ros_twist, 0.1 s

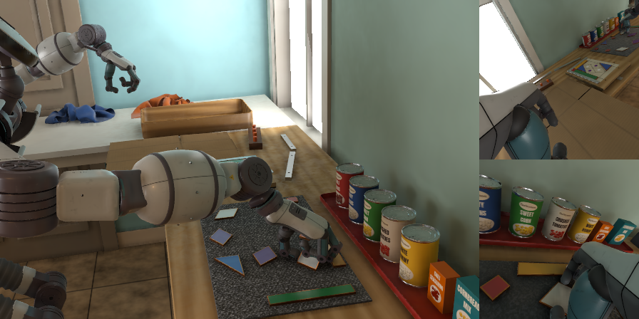R 825 -567 7, 11 14 -98, 80 -60 1, 24, tips 24 26 134, 25 89 135, 9 53 89. L 480 441 222, -7 -16 -98, -91 41 0, 19, tips 25 -31 133, 25 -86 135, 9 -54 93. Camera 448 -1509 641, 22 91 -35, 97 -26 -6

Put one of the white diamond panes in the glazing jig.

right_twist: {linear: {x: 0.001, y: 0.007, z: 0.037}, angular: {x: 0.00, y: 0.00, z: 0.04}}
right_gripper: {position: 0.010}
right_thumb: {thumb_x: 0.000, thumb_y: 0.000, thumb_z: 0.000}
right_index: {index_x: -0.001, index_y: -0.011, index_z: 0.000}
right_middle: {middle_x: 0.000, middle_y: -0.003, middle_z: -0.012}
left_twist: {linear: {x: 0.000, y: 0.000, z: 0.000}, angular: {x: 0.00, y: 0.00, z: 0.00}}
left_gripper: {position: 0.019}
left_thumb: {thumb_x: 0.000, thumb_y: 0.000, thumb_z: 0.000}
left_index: {index_x: 0.000, index_y: 0.000, index_z: 0.000}
left_middle: {middle_x: 0.000, middle_y: 0.000, middle_z: 0.000}
